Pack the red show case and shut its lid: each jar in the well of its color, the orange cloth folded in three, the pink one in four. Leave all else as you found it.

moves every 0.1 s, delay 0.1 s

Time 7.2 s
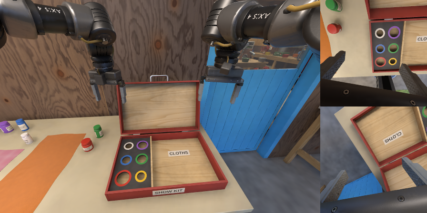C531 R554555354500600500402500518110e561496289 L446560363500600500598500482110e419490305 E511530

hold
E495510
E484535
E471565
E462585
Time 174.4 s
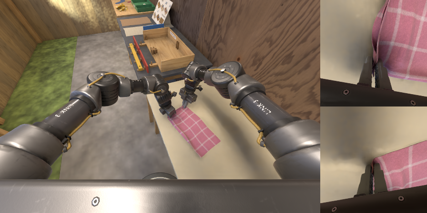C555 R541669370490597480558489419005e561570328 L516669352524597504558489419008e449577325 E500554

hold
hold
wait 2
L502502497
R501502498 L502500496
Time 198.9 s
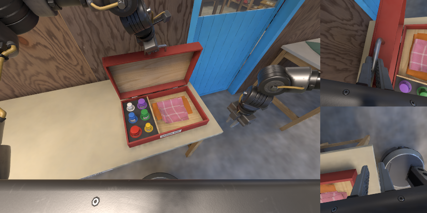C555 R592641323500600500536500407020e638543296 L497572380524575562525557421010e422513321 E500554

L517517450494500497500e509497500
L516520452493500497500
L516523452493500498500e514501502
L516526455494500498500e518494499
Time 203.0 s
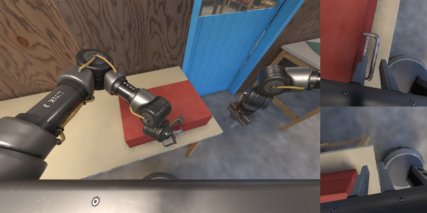C555 R592641323500600500536500407020e638542296 L515642308536589527530517406025e449554329 E500554

R500500500500500500540 L495463496500500501540
L497466498500500501540
L499471499500500500540
L500479500500500500534
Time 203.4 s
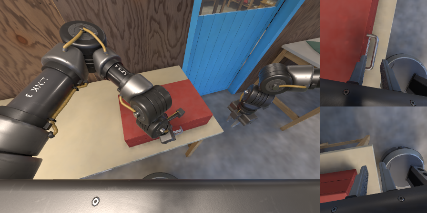C555 R592640323500600500536500407038e638541296 L513626306535589528530517406043e450538328 E500554

L500487500
L500494500
hold
hold
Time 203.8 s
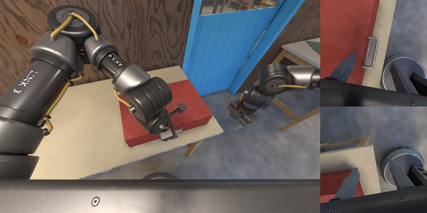C555 R592640323500600500536500407060e638541296 L513621306535589528530517406070e450534327 E500554

hold
hold
hold
hold
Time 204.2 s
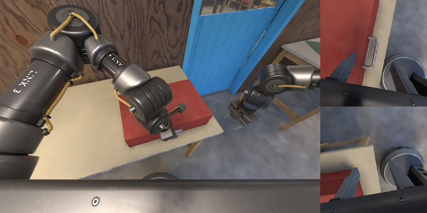C555 R592640323500600500536500407060e638541296 L513621306535589528530517406070e450534327 E500554

hold
hold
hold
hold
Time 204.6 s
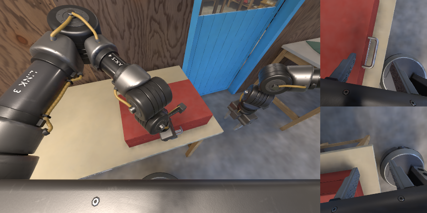C555 R592640323500600500536500407060e638541296 L513621306535589528530517406070e450534327 E500554

done
